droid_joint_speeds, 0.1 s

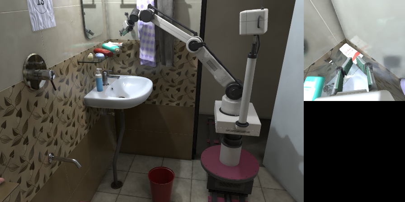R joints 7 45 61 -31 49 43, 952 -219 1253, 60 -47 -65, -62 -79 0, 14. Torso joints 126. Base. Camera 296 1839 1567, 18 -90 -40, -98 -19 -1

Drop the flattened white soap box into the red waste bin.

[0.05, 0.24, 0.01, 0.03, -0.02, -0.05, 0.89, 0.000, 0.000, 0.000, 0.00]
